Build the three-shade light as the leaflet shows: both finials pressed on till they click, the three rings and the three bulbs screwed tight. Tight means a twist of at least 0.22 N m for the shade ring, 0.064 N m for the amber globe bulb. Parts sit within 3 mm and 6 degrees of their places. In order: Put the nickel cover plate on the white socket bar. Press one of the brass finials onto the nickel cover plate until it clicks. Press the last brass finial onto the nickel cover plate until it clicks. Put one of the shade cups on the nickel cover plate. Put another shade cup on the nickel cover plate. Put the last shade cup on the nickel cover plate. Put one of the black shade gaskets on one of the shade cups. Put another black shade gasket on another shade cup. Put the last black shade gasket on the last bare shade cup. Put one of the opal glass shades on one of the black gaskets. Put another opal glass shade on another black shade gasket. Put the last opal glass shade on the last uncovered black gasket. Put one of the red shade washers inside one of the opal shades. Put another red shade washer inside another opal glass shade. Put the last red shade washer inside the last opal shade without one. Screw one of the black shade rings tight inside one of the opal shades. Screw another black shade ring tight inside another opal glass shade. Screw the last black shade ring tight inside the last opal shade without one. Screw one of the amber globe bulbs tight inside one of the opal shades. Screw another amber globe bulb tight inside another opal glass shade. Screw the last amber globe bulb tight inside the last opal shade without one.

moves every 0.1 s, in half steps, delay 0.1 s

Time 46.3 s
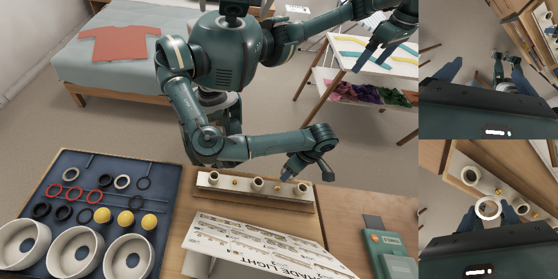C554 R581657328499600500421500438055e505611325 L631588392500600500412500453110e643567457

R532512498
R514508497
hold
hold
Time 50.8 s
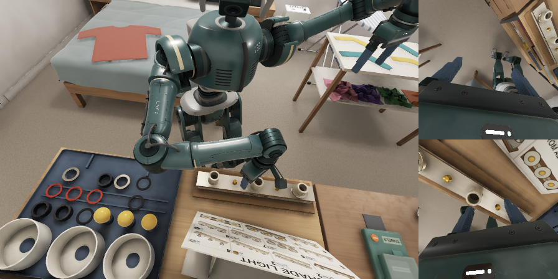C554 R542657322501600499422500438068e468612317 L631588392500600500412500453110e643567458

R390502504
R390504506
R390502506
R392502504
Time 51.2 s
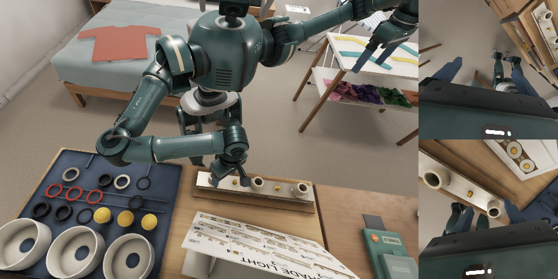C554 R519657323500600499421500438068e444611322 L631588392500600500412500453110e643567458

R392502504502500500500
R392500506
R392500506
R392500504
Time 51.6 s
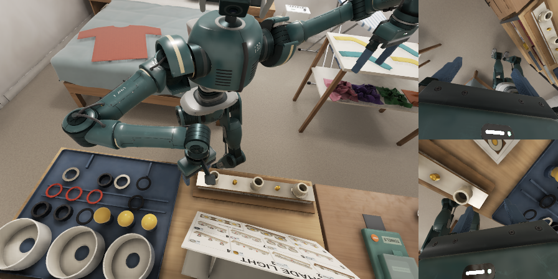C554 R495657324501600499422500438068e421607335 L631588392500600500412500453110e643567458

R392502504
R392500504502500500500
R392500506
R392500506
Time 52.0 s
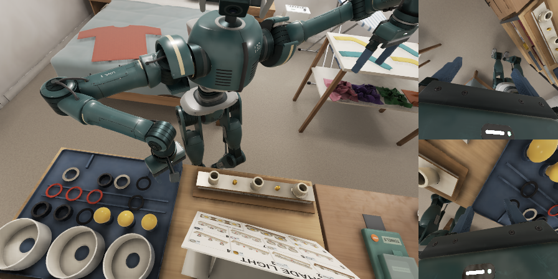C554 R472657324500600499422500438068e404599356 L631588392500600500412500453110e643567458

R392502504e467462601
R392504504e477472594
R394508504
R398520506
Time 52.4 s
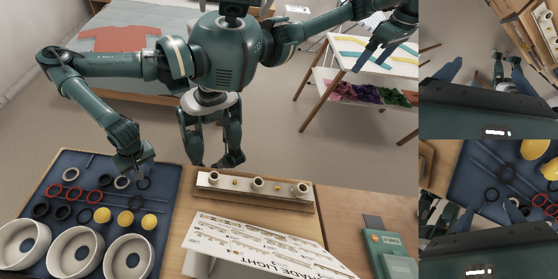C554 R449658325500600500422500438068e396591378 L631588392500600500412500453110e643567457

R406534505500500500500
R436550503
R468562500
R490554499e499510486
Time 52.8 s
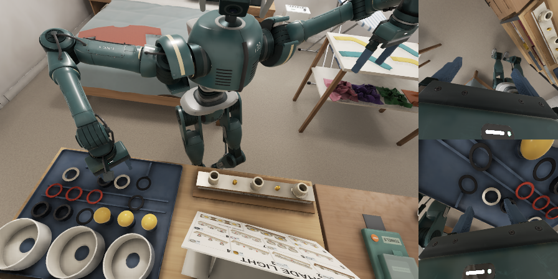C554 R430664326500600500422500438068e395587389 L631588392500600500412500453110e643567458

R498536500
R500516500
R500506500
hold
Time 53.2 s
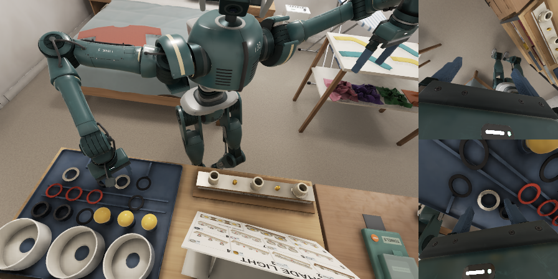C554 R428673326500600500422500438068e395588387 L631588392500600500412500453110e643567458

hold
hold
R500512500
R500526500
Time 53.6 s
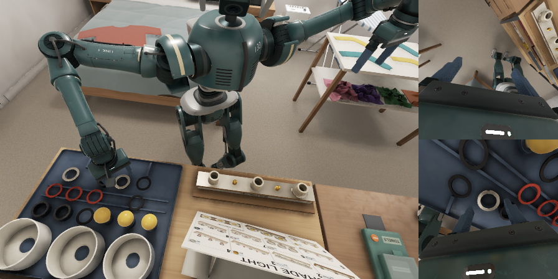C554 R428673326500600499422500438068e395588387 L631588392500600500412500453110e643567458

R500534500
R498536500
R498530500
R500520500
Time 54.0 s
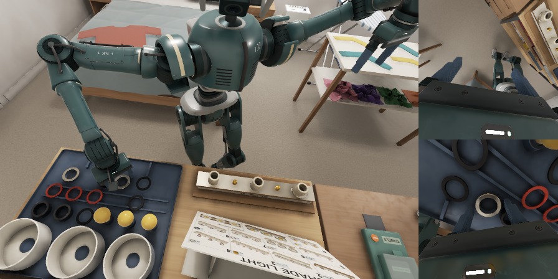C554 R428681326500600500422500438068e396589383 L631588392500600500412500453110e643567458

R500510500
hold
hold
hold
R500500500500500500478
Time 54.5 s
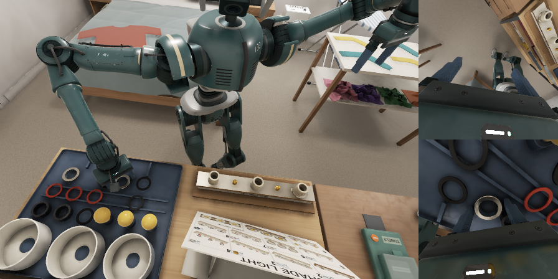C554 R428682326500600500422500438068e396589382 L631588392500600500412500453110e643567458

hold
hold
hold
hold
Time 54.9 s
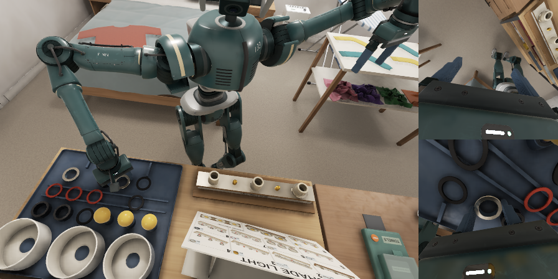C554 R428682326500600500422500438055e396589382 L631588392500600500412500453110e643567458

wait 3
R500482500
R500462500
R500438500
R504422500e498496532
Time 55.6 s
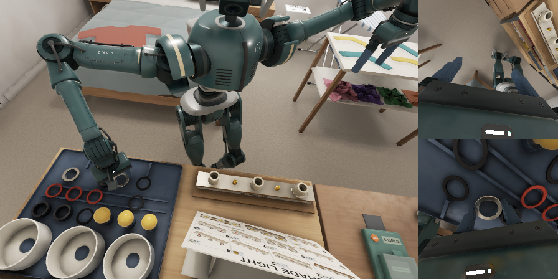C554 R428677326500600499422500438055e395588384 L631588392500600500412500453110e643567458

R518412499e498500526
R538414497e499504508
R566436495
R594464493
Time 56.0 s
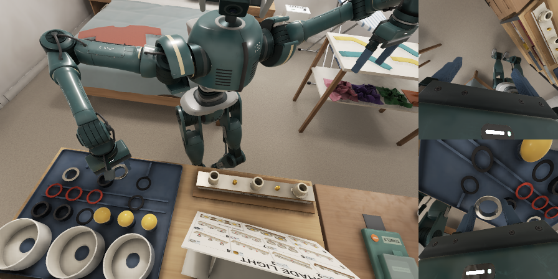C554 R436658326500600499422499438055e395588387 L631588392500600500412500453110e643567457

R608484492
R610494492
R608498494500500500500
R608500494
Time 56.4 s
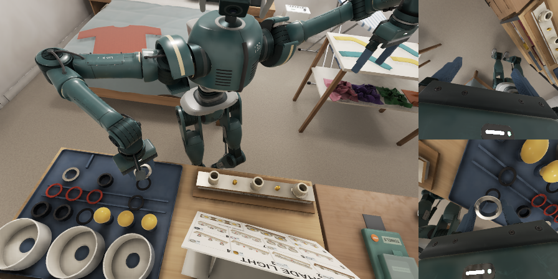C554 R456656324500600500422500438055e397592374 L631587392500600500412500453110e643567457

R610500496
R610500498500500500500
R608500500
R608498502e583536404
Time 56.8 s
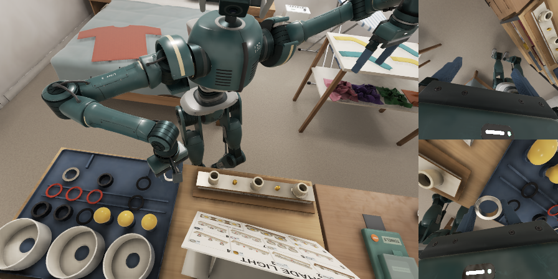C554 R480656324500600500422500438055e407601351 L631588392500600500412500453110e643567457

R609498506e592526411
R609500508498500500500e596526421
R607500510
R607500514
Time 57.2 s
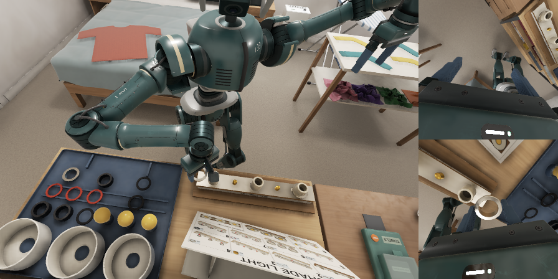C554 R503656325500600500421500438055e426609332 L631587392500600500412500453110e643567458

R607500516
R608500518
R608502518
R604502518498500500500
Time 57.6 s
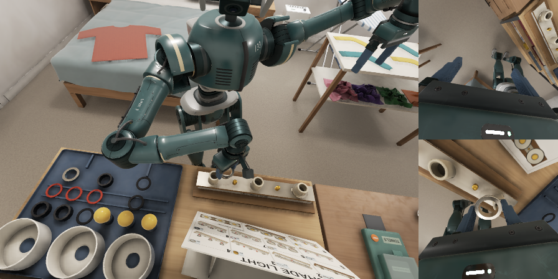C554 R526656329500600500421500438055e450613321 L631588392500600500412500453110e643567458

R594504517
R577508514
R553512510
R533514506e530500500
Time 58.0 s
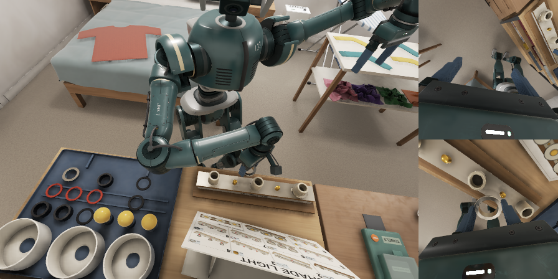C554 R545657332499600500421499438055e471615318 L631588392500600500412500453110e643567458

hold
R504502500
hold
hold
hold
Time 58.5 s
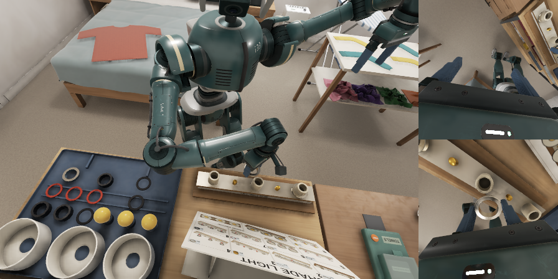C554 R548659333500600500421500438055e475615318 L631587392500600500412500453110e643567458

R509500487
R518500475
R527504462
R531510458
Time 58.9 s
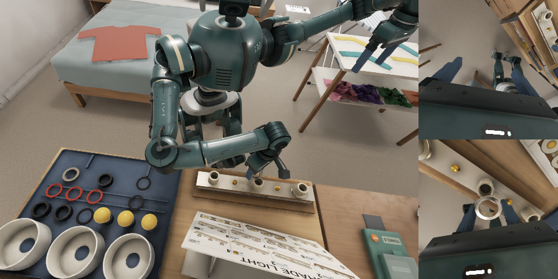C554 R550659329500600500421500438055e477615318 L631588392500600500412500453110e643567458

R522520470
R509528487
R502534498
R500534500
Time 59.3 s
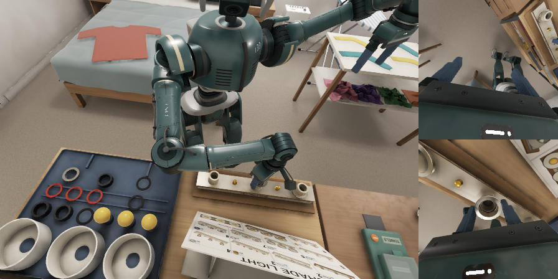C554 R554664324500600500421500438055e480616318 L631588392500600500412500453110e643567458

R500534500
R500532498
R500528500
R498524500
